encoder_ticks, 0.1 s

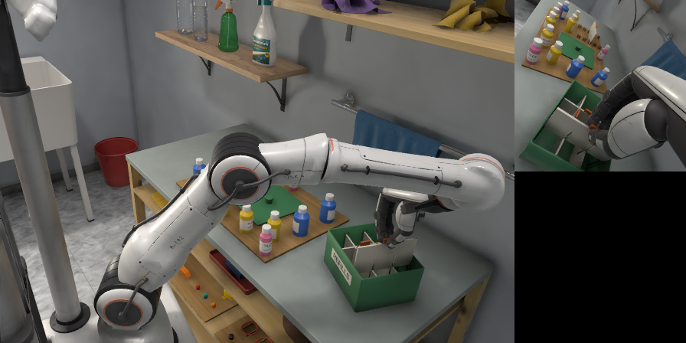R joints 28 31 67 2 116 -145, 628 -131 175, 2 10 -100, 21 97 10, 0, tips 21 56 176, 33 76 178, 9 76 177, -15 60 80, -31 60 73. Torso joints 343. Base. Camera -40 -658 787, 44 75 -50, 88 -48 4
2362,2397,2811,2073,3371,396,0,21,56,176,33,76,178,9,76,177,-15,60,80,-31,60,73,343,0,0,2048

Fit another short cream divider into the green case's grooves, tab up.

2363,2399,2840,2091,3335,393,0,23,72,170,32,69,174,9,68,173,-15,60,79,-31,59,72,343,0,0,2048
